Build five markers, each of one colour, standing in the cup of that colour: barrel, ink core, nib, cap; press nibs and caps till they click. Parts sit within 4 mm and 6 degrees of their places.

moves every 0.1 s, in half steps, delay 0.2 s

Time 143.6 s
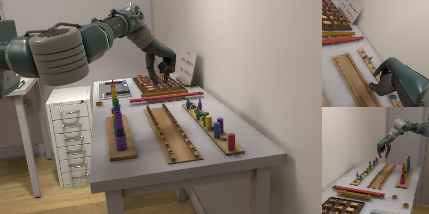C518 R499562502499600499581501559009t515530624i515564626m506544574r490539565l479539558e448525412

R585554509501500497500r500500501
R561544508
R535536505
R514520504
hold
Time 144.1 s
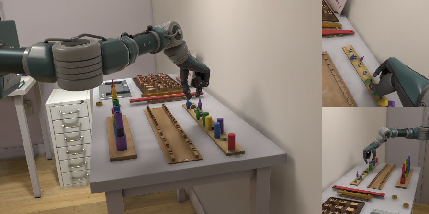C518 R519575503499600500581501559009t515530625i515564626m506544574r490540566l478539559e452530421

hold
hold
R498508501
R499518503
R499532503498500501500
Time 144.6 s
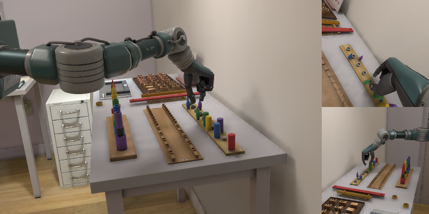C518 R521577504499600500581500559009t515530625i515564626m506544574r490540566l478539559e452532422

R499540503
R499536503
R498524501
R496512501
hold
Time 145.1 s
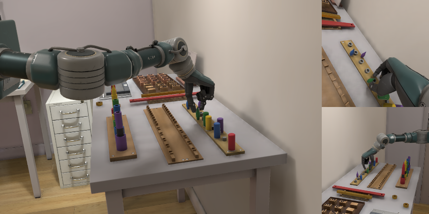C518 R522585504499600500581501559009t515530625i515564626m506544574r490540566l478539559e452535423

hold
Rt500503500i500496500
Rt500505500i501494500
Rt500505500i501493500
Rt500505500i501493500
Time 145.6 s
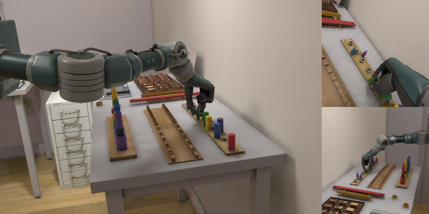C518 R521587504499600500581501559007t515531625i515562626m506544574r490540566l478539559e452536423

Rt500505500i501493500
Rt500504499i500495498
Rt501508497i501492496m500500498r500501498l501501498
Rt501511496i501490495m500500497r500500497
R499498503m500500497r500500497l501501497
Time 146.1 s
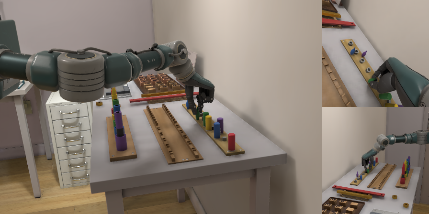C518 R521587504499600500581501559000t515534625i516556626m506544574r490540566l479539559e452536423

R499482503t501511497i502489497m500500497r500500497
R494464500m500500497r500500497l500500498
R472446492m500500497r500500497l500500498e493470473
R446436484
R424434474m500500497r500500497l500501498
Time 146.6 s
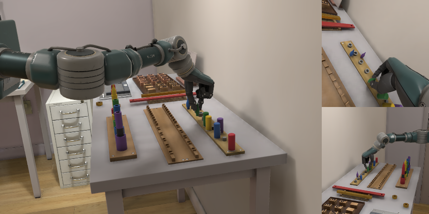C518 R519581503499600500581501559000t515535625i516556626m506544569r490540561l479540555e451533421

R411442470
R404452470
R402454470m500500497r500501498l500501498e468476441
R402458468e467474441
R399462467
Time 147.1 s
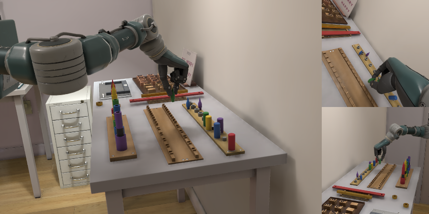C518 R497566495500600500581500559000t515535625i516556626m507544565r490540558l478541553e444526404

R397468468m500501498r500501499
R396472470
R399480472
R404488474r499502499e462488460
R427498481
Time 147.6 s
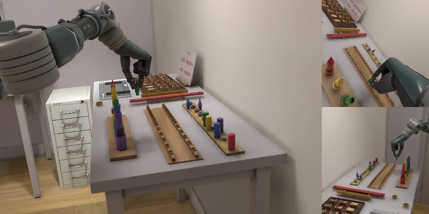C518 R470557486500600500581500559000t515535625i516556626m507545562r490542556l478542551e434522391

R451506491
R476506497
R492502501
hold
hold
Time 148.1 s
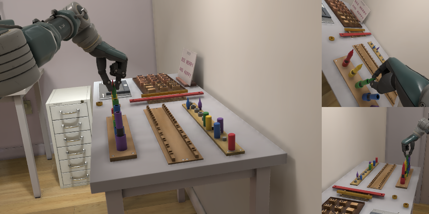C518 R459558482499600499581501559000t515535625i516556626m507545562r490543556l478542551e430521386

hold
R497500503
R499502503501500497500
R499506503
R499508503501500497500
R499510503t502511496
R499510503
R497510503
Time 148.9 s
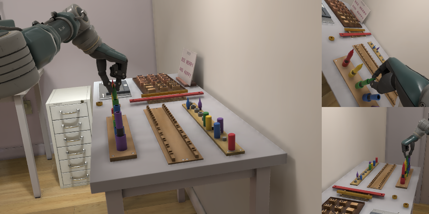C518 R459559483501600500581499559000t515535625i516556626m507545562r490543556l478542551e429522386

R497510503
R499508503
R498508501
R498510501
R498512501
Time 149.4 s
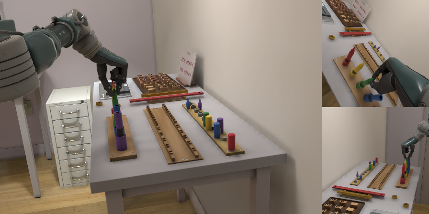C518 R459562483501600501581499559000t515536624i516556626m507545562r490543556l478542551e429524386

hold
hold
R496506501t502508498i501492497
R496500501t500503499i500497499
R496498501t500499500i500501500
R499494503t500499500i500501500
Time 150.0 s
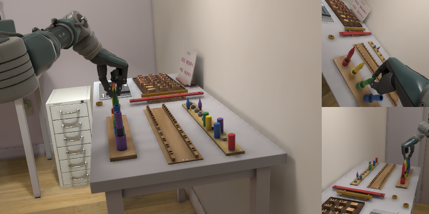C518 R459562483501600501581499559000t515535624i516556626m507545562r490543556l478542551e429524386

R497480503t500498500i500502500
R499464504t500498500i500502500
R517450520t500494500i499508500m500499503r500498502l500499502
R537448537t500496500i499506500m500499504r500499504l501498503e534472535
R560470556t500499500m500499508r500498507l501498506e547478554
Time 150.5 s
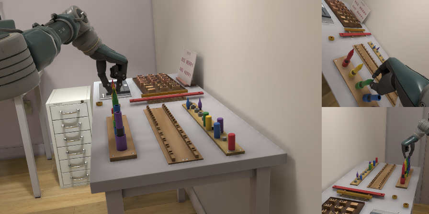C518 R460557483501600501581499559005t515532624i516559626m507545562r490543556l478542551e431521388

R574498569l500500504
R578518574500500500500t500501500i500500499m500500503r500500504l500500503
R578524574500500500500m500500502r500500502l500500502
R578530572m500500502r500500502
R578534572
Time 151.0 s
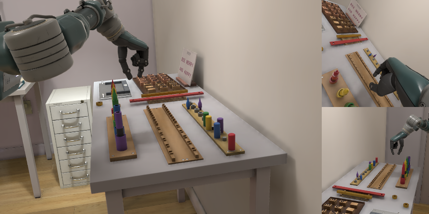C518 R478554499500600500581500559009t515530624i516564625m507544570r490541563l478540557e445519406

R577538570m499500502r500500502l501500501e535518575
R575542570m499500502e529518577
R575544570r500499501l501499501e526518580
R573546569500500500500m500500501
R571544563
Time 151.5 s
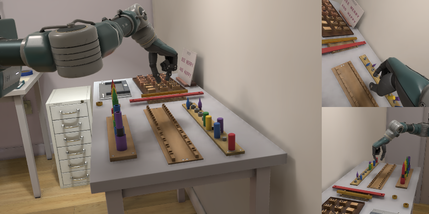C518 R497562516499600500581501559009t515530624i516564625m506543573r490541566l479540559e452523423

R563546558
R545544542
R527532525
R512518511
hold
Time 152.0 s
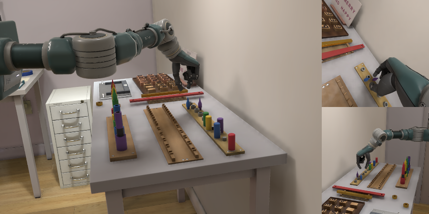C518 R515575533499600500581501559009t515530624i516564625m506543574r490540566l479539560e456530445

hold
hold
hold
R498508501
R498520501
